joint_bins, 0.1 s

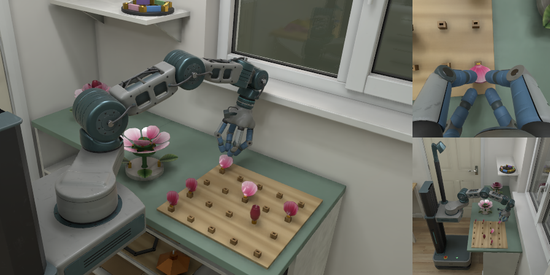R joints -35 53 65 47 -5 86 -55, 628 -36 88, -29 10 -95, 72 68 -14, 27, tips 0 -23 157, 23 0 157, 0 23 158, -23 0 157. Torso joints 577. Base. Camera -416 -664 771, 73 51 -47, 59 -81 4

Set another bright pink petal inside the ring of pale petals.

126 131 128 132 131 125 125 43 128 128 128 128 128 128 128 128 128 128 128 128 128 128 128 128
